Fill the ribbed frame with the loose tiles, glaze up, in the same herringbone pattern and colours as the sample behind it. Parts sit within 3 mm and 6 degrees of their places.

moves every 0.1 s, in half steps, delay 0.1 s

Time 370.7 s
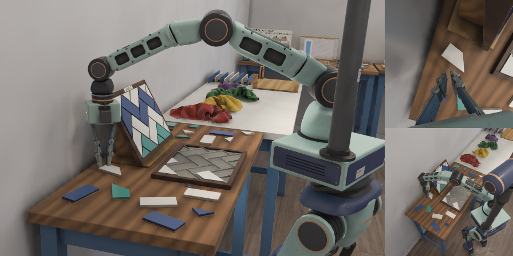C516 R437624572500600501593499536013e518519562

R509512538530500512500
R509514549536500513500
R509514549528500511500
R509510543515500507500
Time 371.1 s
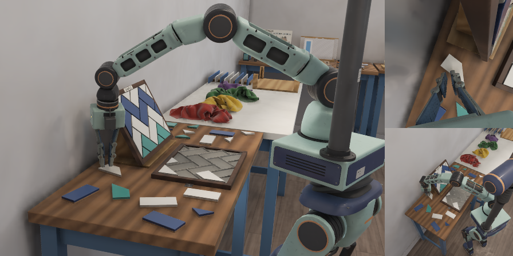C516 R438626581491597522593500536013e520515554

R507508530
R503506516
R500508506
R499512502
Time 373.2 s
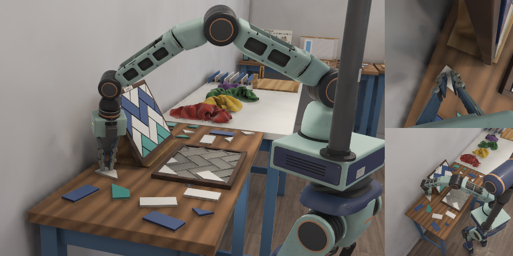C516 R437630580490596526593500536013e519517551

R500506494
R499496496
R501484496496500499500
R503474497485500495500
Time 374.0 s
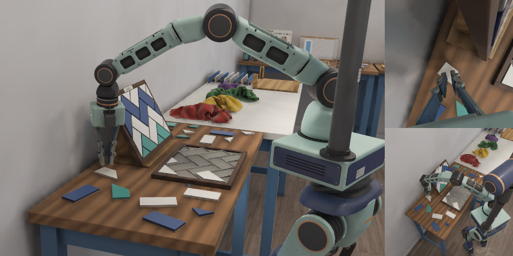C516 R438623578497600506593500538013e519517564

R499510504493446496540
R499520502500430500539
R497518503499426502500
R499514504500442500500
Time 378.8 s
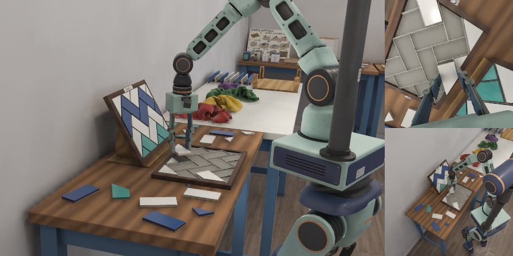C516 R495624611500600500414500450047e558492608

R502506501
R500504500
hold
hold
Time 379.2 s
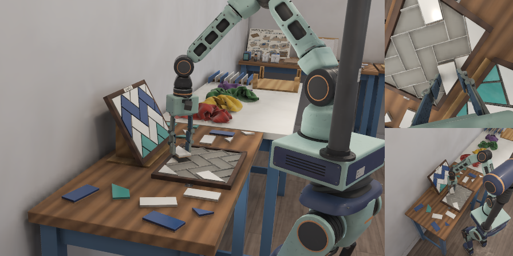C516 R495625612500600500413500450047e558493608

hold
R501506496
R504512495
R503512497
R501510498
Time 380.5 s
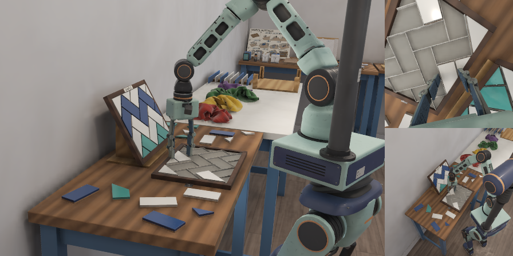C516 R496627611500600500413500450056e557493608

R472470457500516500500
R451484423498526499500
R433494401499534497500
R420498388501540498500
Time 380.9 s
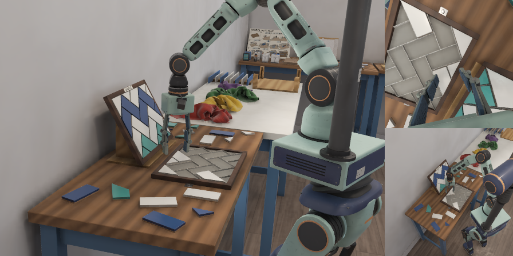C516 R488622599500600500407500463063e551493600

R414500388500542500500
R411500390499542502500
R408500393499544502500
R404500394500544500500
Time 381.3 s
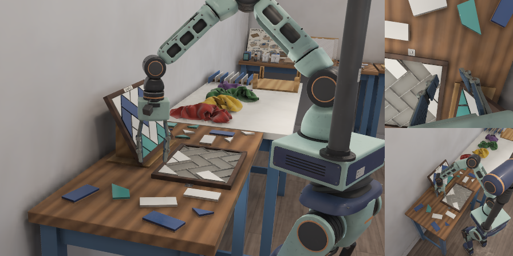C516 R469622575500600500400500494063e535499586

R399502396500542500500
R396506404499542502500
R397512408499542502500
R399516415499540502500
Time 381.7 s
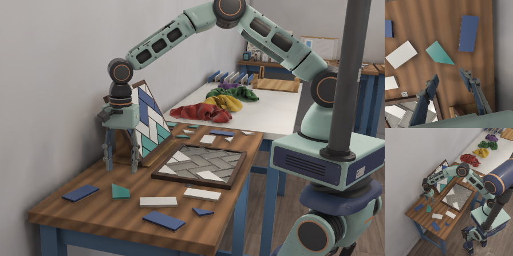C516 R447623553501600500403501526063e521515570

R409518429499534502500
R430518450499524502500
R457512471499516504500
R477508486
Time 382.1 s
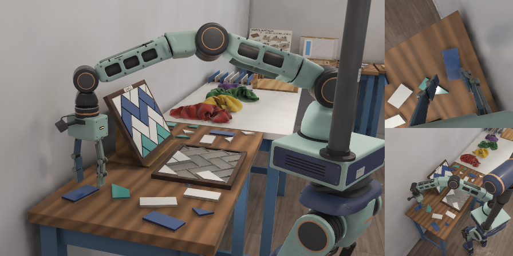C516 R430626539502600500412502547063e512535557

R490502497501502503500
hold
R497500501
hold
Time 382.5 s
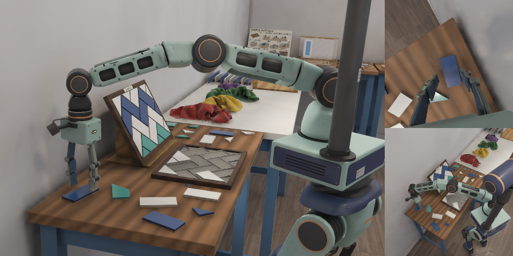C516 R428627538500600500413500549063e512537556

hold
hold
R493512502
R488524505
R491526503
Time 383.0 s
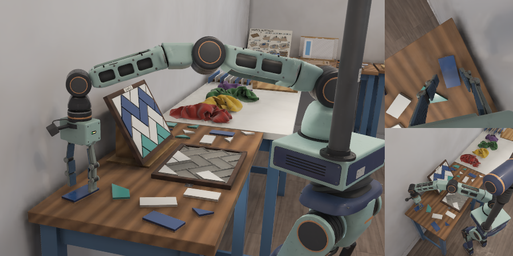C516 R427630539500600500413500549063e511541555

R496516501499500502480
hold
hold
hold
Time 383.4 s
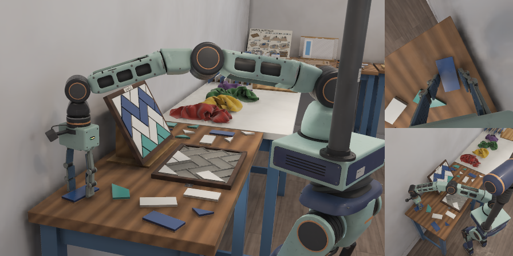C516 R427632538500600500413500549047e511542556

hold
hold
R502498501500500500493
R506482502500502500504
R510462507
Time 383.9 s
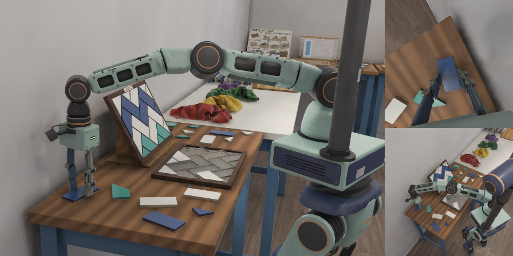C516 R427631539500600500413500549047e511540556

R532452525500506500500
R557456545499512497500
R580468564499518497500
R594484572501520498500
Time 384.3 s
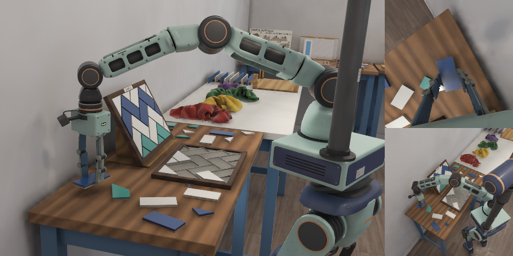C516 R438622548499600500417500556047e518519565

R603494577501522498500
R604498575499522497500
R603502577499520496500
R605502580501522496500
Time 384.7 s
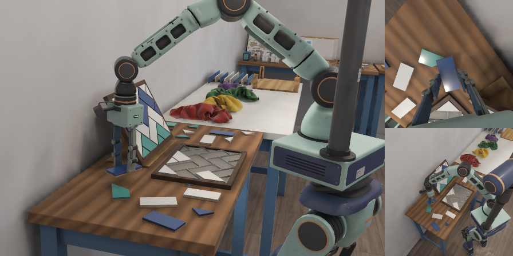C516 R460621564499600499428500569047e532500576

R603500579501522498500
R605500580501522498500
R600500576501520498500
R598500575501520496500
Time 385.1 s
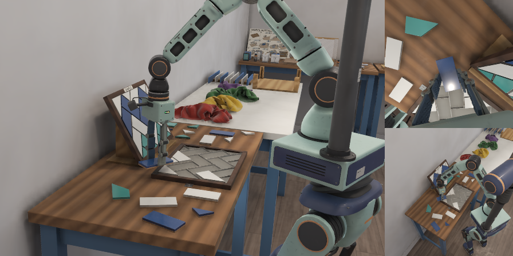C516 R483621582499600500440499580047e545488582

R582502564501518498500
R565504552501514498500
R540508532501508498500
R520514515501504498500
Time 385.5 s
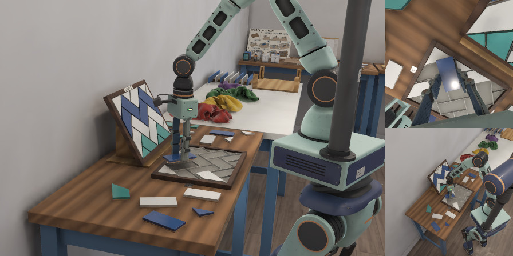C516 R498622593499600500449500586047e553484586

R508514507
R501510503
R500506500
R499504497
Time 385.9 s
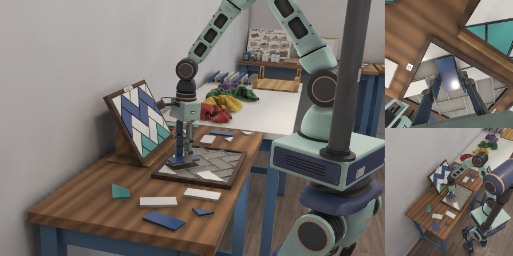C516 R498624594500600500450500586047e552485586

hold
R500500500
hold
hold
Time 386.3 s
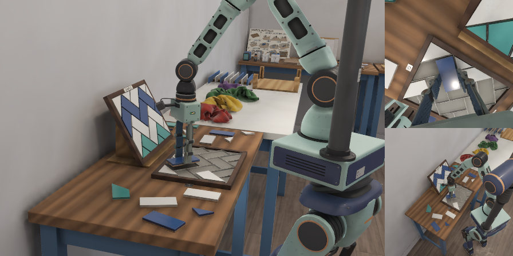C516 R498625594500600500449500586047e552485586

hold
R500504500
R497510501
R497512501
R499510502
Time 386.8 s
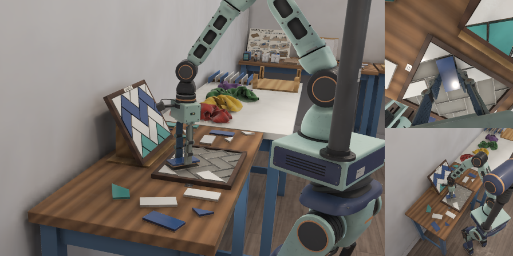C516 R498626594500600500449500586047e550486587

R500506500500502500500
R500506500500502500510
R500502500500500500509
hold
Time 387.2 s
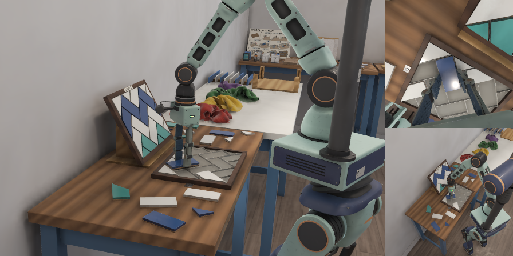C516 R498628594500600500450500587053e550487587

hold
R500498500
R497482497500498500500
R489466488500492500507
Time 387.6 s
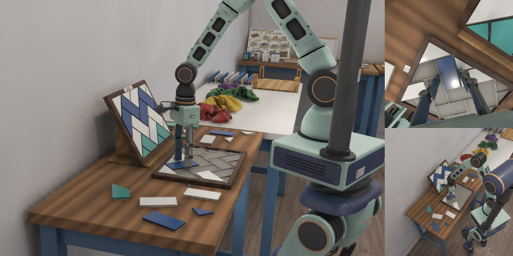C516 R497625594500600500449500586057e551486587

R469470461500474500500
R444484432500454500500
R424496409500438500500
R413500397500428500500
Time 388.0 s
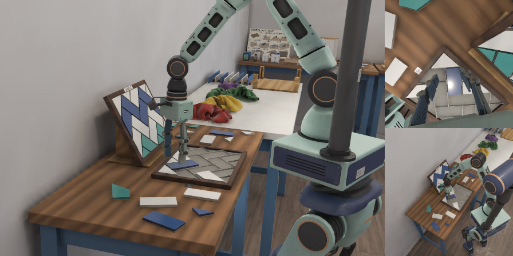C516 R484622578500600500421500561064e547487583

R411502392500424500500
R409504389500424500500
R412510394499428502500
R415516399497432501500
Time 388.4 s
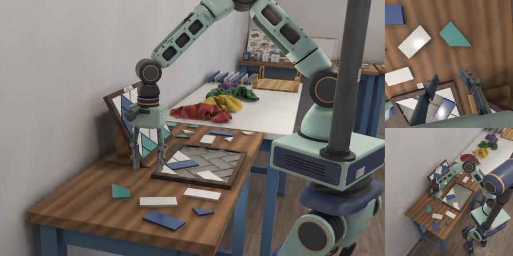C516 R467623557501600500401501516064e533499578

R429518414499442502500
R445518434499454502500
R469512461499472504500
R485508482499488504500
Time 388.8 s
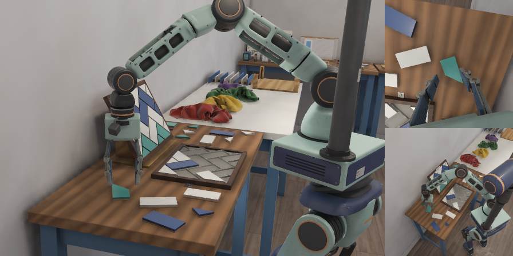C516 R455627542501600501402501481064e523511572

R494502494499496502500
R498502499
hold
hold
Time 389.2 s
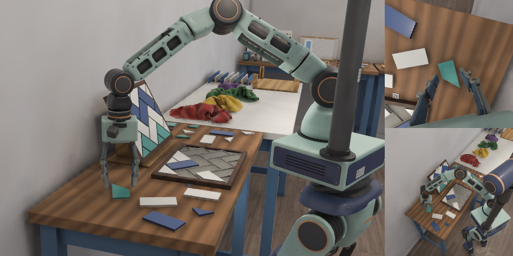C516 R454627542500600500402501479064e523511572

hold
hold
R503514499
R503526497
R503524497
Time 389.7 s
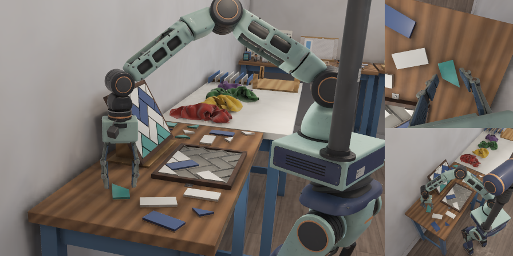C516 R455630542500600500402501479064e522513572

R501512498500500500480
R500506500
hold
hold
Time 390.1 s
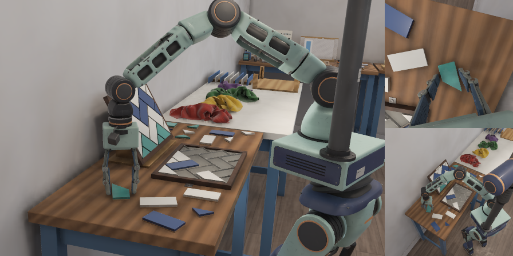C516 R455632541500600500402501479048e521513572

R500500500499500502493
hold
R502498501
R504482501501502498504
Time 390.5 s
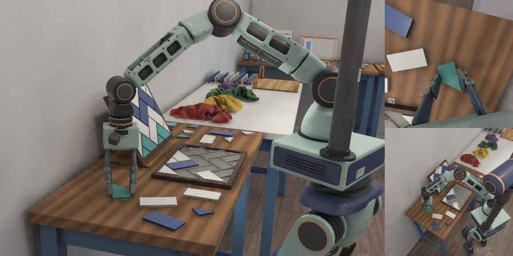C516 R455632541500600500402500479047e522513572

R513462506500506500500
R538452520500518500500
R568456537500532500500
R589470550499542497500
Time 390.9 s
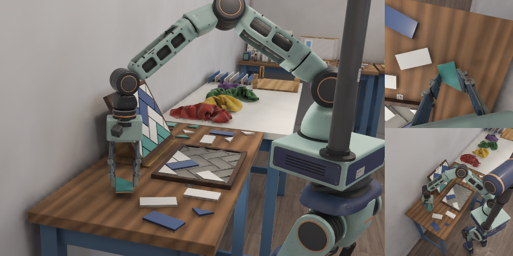C516 R461624544499600500401499489047e530502574

R601486558499548497500
R607498559501550498500
R611500559501552498500
R611500561501552496500
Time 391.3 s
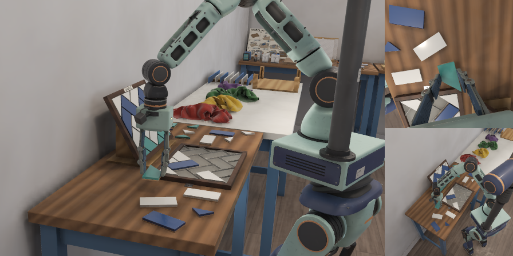C516 R486621558499600500405499530047e545487577

R609500560501550496500
R607500559501550498500
R607500559501552498500
R606500557499550497500
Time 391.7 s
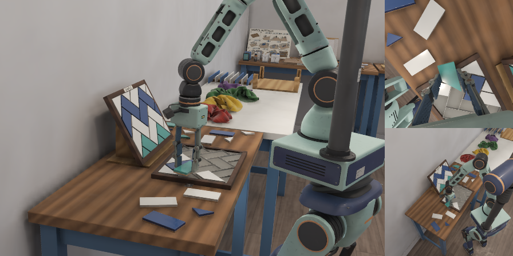C516 R507621570499600500420499560047e559478577

R599500553499546497500
R586500546501540498500
R566502536501532498500
R538508520501518496500
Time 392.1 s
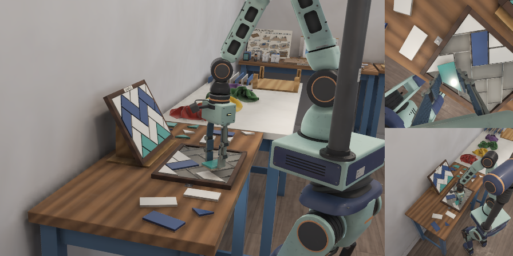C516 R527621580499600499444500583047e570473577

R517514512501508498500
R507514504
R502510501
hold
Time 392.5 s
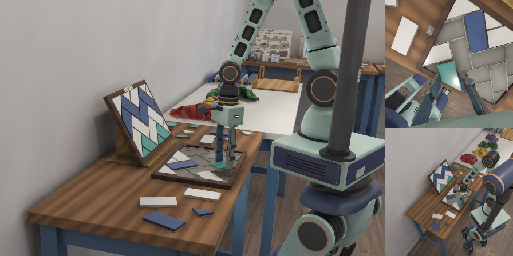C516 R531624583500600499449500586047e568474578

R498502499
R500502500
hold
hold
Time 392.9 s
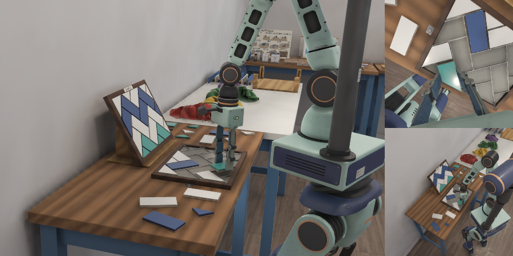C516 R531624583500600500449500586047e568474579

hold
R499506497500502500500
R497512495
R497514497
R498512499
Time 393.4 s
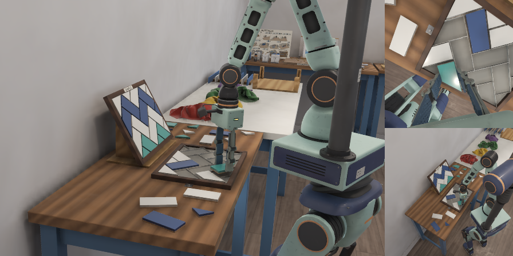C516 R530626582500600500450500587047e565476579

R500510500
R502508501500500500510
R500504500500500500509
hold
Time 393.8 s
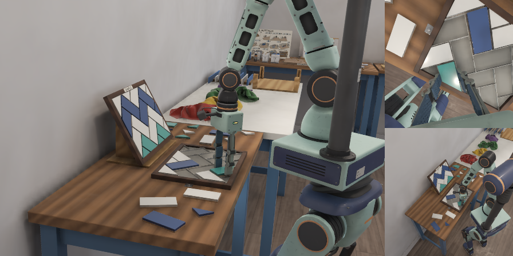C516 R530628582500600499450500587051e563477579

R500500500
R500498500
R499480497500502500500
R495464490500506500507
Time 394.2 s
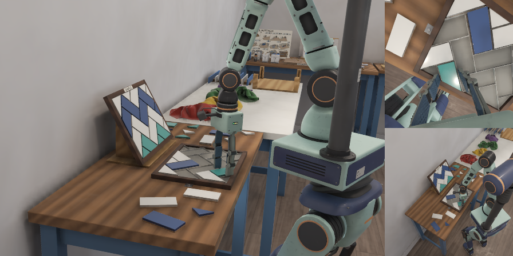C516 R530628582500600499450501587056e565476579

R485468462500522500500
R473482435500538500500
R461492412501550498500
R458498401501556498500
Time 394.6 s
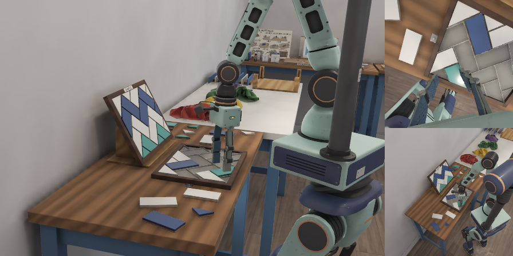C516 R526622572500600500469500595063e566474570

R455508397500558500500
R456516400497556501500
R464518417497548501500
R473518439500536500500
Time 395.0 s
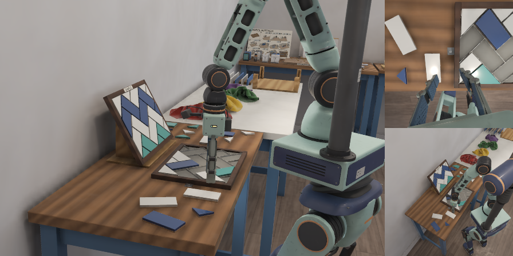C516 R517624550500600500510500599063e557477558

R485514462499524502500
R493508481497512501500
R497502495
hold
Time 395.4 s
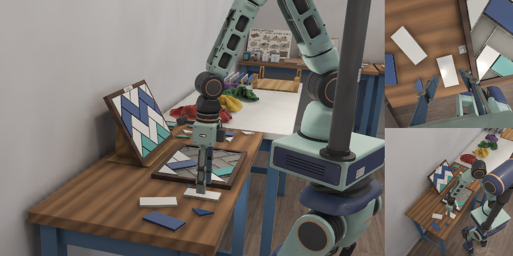C516 R514626543500600500525500597063e554479554

hold
hold
R497514501
R494526500
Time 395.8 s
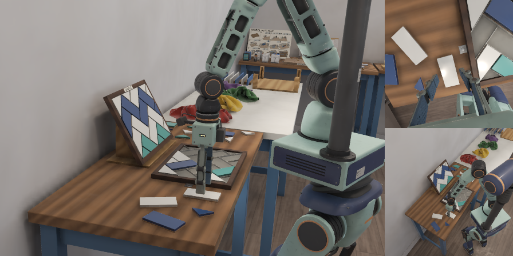C516 R513627543500600500525500597063e553480555

R494526500
R498514499500500500480
hold
R500502500
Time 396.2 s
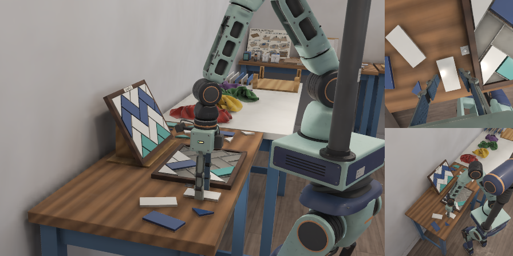C516 R513631543500600500525500597050e550482554

hold
R499498502
R501482504500502500500
R504462514500506500493
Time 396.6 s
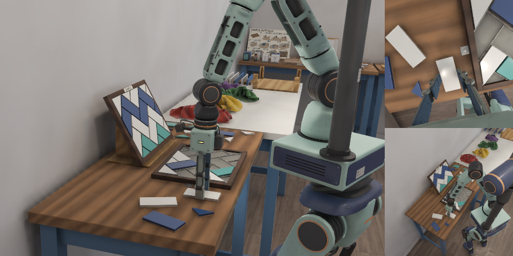C516 R513628544500600500526500596047e551481554

R513454544500516500504
R521456578500528500500
R529474606500538500500
R534490622500546500500
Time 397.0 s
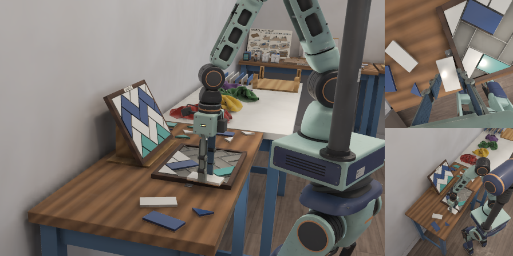C516 R517621559500600499544501590047e561475562

R534498629501548498500
R534500631503548499500
R532500622503544499500
R532500617502542501500
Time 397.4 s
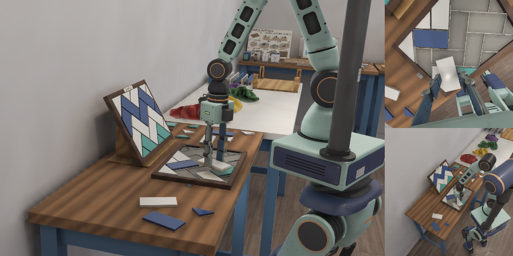C516 R525621586500600499573501569047e565474572

R525502600502536501500
R520504576503528499500
R513508546503518499500
R505512523
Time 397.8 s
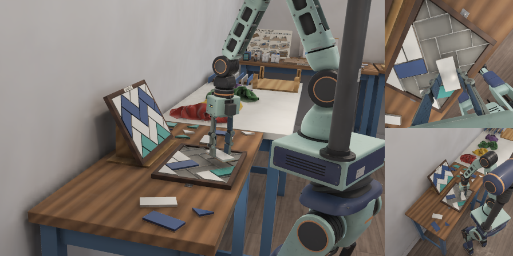C516 R529622603500600499586501551047e565475578

R501512509
R499510502500500500500
R501506498
R501504498
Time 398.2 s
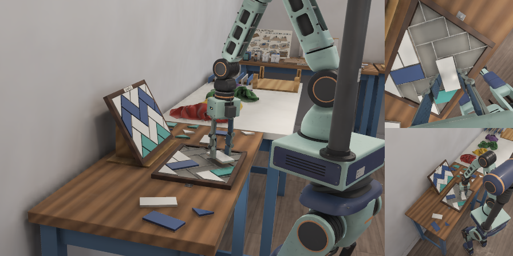C516 R529624604500600500586500551047e563477580

hold
hold
hold
R502504501500502500500
R504510501
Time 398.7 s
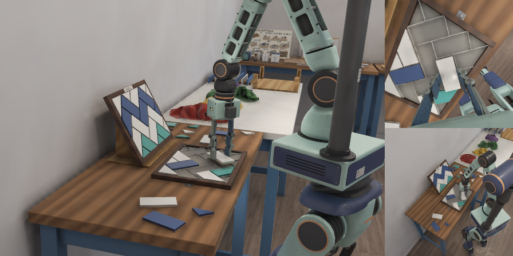C516 R530625604500600500586500550047e563477580

R502514501
R500512500
R500512500
R500512500500500500510
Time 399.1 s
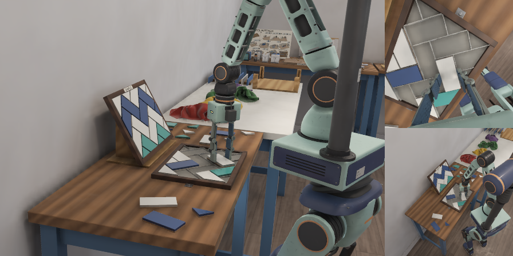C516 R530628605500600500587500550047e561478582

R500508500500500500508
hold
hold
R501496498
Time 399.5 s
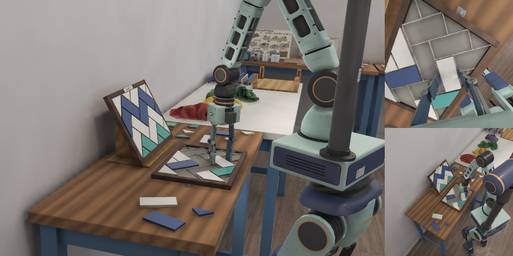C516 R530629605500600500587500550056e560479582

R499480496
R497466484500496500491
R492468453500488500500
R486476420501482498500
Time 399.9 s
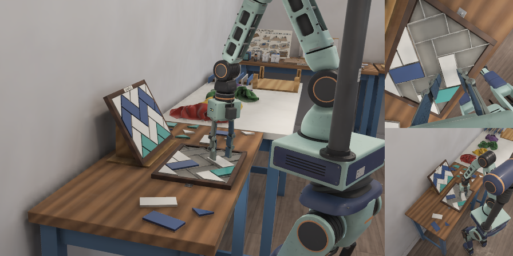C516 R529623597500600500583500555047e564476577

R480488393501476498500
R478498379500472500500
R478502373500472500500
R476500373498472499500
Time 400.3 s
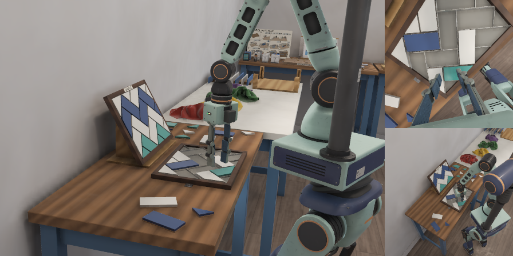C516 R524622575500600501573499569047e564474565

R473498367497470501500
R475500368497470501500
R477500369498470499500
R476502373498470499500
